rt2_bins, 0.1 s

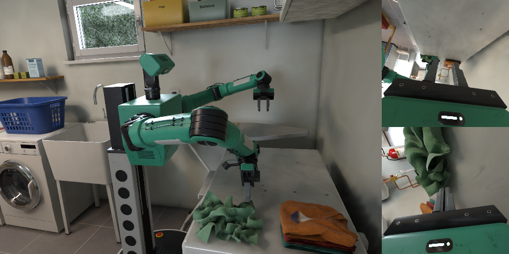R 504 -308 37, 0 -76 -65, 1 65 -76, 2. L 573 268 254, -1 -71 -71, 100 -1 -1, 33. Base. Camera 535 -1165 551, -24 93 -26, 97 24 -6

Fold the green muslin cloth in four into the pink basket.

0 129 132 137 129 128 128 255 128 128 128 128 128 128 179 128 128 128
